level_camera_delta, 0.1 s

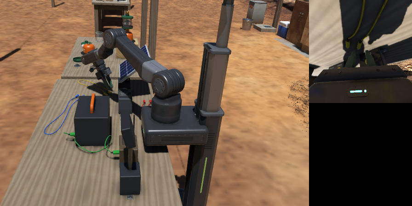R -252 816 1829, 43 88 -18, 40 0 92, 30. Base. Camera 864, 3 45 89, 100 -6 0

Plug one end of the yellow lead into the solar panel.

R499501500500502500500
